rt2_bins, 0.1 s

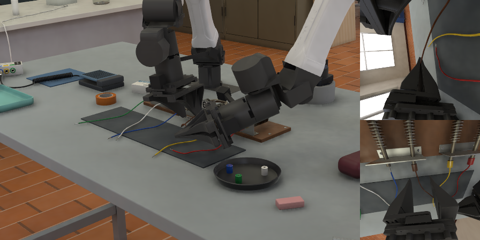R 361 -100 862, -6 14 -99, -4 99 14, 44. L 488 -17 869, 68 -63 -37, -21 30 -93, 0. Camera 1302 758 1293, -68 -65 -33, -68 73 -4

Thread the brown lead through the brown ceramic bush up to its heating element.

0 133 130 128 137 121 135 107 128 128 128 128 128 125 255
